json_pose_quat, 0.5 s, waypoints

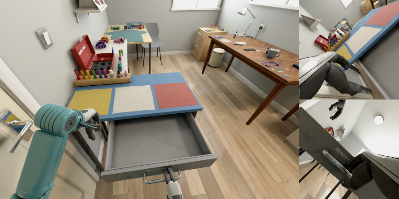R 304 -113 763, 71 0 -70, 70 1 71, 31, tips 15 24 124, 21 69 125, 4 71 125. L 475 172 952, 0 0 -100, -100 0 0, 64, tips 15 -7 125, 21 -86 125, 4 -87 125. Base. Head -8 42. Camera 143 -12 1392, 73 -10 -67, -14 -99 0
{"right": {"position": [0.304, -0.113, 0.763], "rotation": [0.275, 0.651, 0.654, 0.271], "gripper": 0.031, "thumb": [0.015, 0.024, 0.124], "index": [0.021, 0.069, 0.125], "middle": [0.004, 0.071, 0.125]}, "left": {"position": [0.475, 0.172, 0.952], "rotation": [0.001, 0.706, -0.708, 0.000], "gripper": 0.064, "thumb": [0.015, -0.007, 0.125], "index": [0.021, -0.086, 0.125], "middle": [0.004, -0.087, 0.125]}, "base": [0.000, 0.000, 0.000], "head": [-0.140, 0.735]}

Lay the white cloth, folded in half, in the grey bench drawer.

{"right": {"position": [0.286, -0.126, 0.811], "rotation": [0.272, 0.654, 0.654, 0.266], "gripper": 0.039, "thumb": [0.015, 0.021, 0.124], "index": [0.021, 0.073, 0.125], "middle": [0.004, 0.073, 0.125]}, "left": {"position": [0.513, 0.159, 0.942], "rotation": [0.001, 0.707, -0.707, 0.000], "gripper": 0.060, "thumb": [0.015, -0.009, 0.125], "index": [0.021, -0.083, 0.125], "middle": [0.004, -0.085, 0.125]}, "head": [-0.143, 0.734]}
